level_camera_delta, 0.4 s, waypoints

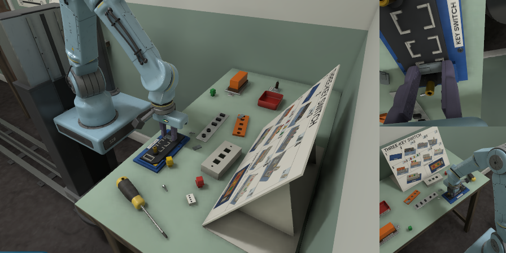R -87 479 597, 0 100 -2, -85 1 53, 28. Camera 513, -1 61 80, 100 2 0

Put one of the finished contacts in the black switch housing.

R500502500500500500510
